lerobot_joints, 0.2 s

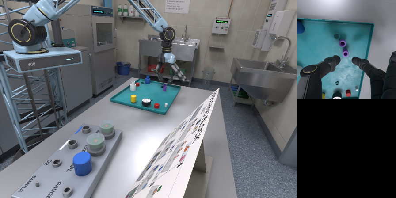R joints -42 47 4 84 -7 44 32, 630 548 87, 8 2 -100, 95 30 8, 31, tips 0 -29 175, 30 121 161, 0 25 178, -30 124 158. Torso joints 551. Base. Camera 1181 -348 439, -55 72 -43, 77 63 6
{"j1.pos": -42.3, "j2.pos": 47.4, "j3.pos": 3.7, "j4.pos": 84.3, "j5.pos": -7.4, "j6.pos": 44.5, "j7.pos": 32.2, "grip.pos": 20, "thumb_x.pos": 0.0, "thumb_y.pos": -29.0, "thumb_z.pos": 175.4, "index_x.pos": 30.3, "index_y.pos": 120.6, "index_z.pos": 160.7, "middle_x.pos": 0.0, "middle_y.pos": 24.9, "middle_z.pos": 177.5, "ring_x.pos": -30.3, "ring_y.pos": 123.8, "ring_z.pos": 157.9, "t1.pos": 550.7, "forward.pos": 0.0, "left.pos": 0.0, "turn_left.pos": 0.0}

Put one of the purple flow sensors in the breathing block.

{"j1.pos": -42.0, "j2.pos": 48.0, "j3.pos": 3.8, "j4.pos": 84.5, "j5.pos": -7.2, "j6.pos": 43.4, "j7.pos": 32.1, "grip.pos": 21, "thumb_x.pos": 0.0, "thumb_y.pos": -28.7, "thumb_z.pos": 175.7, "index_x.pos": 30.3, "index_y.pos": 123.4, "index_z.pos": 157.8, "middle_x.pos": 0.0, "middle_y.pos": 27.2, "middle_z.pos": 178.1, "ring_x.pos": -30.3, "ring_y.pos": 125.2, "ring_z.pos": 156.5, "t1.pos": 550.9, "forward.pos": 0.1, "left.pos": 0.0, "turn_left.pos": 0.0}
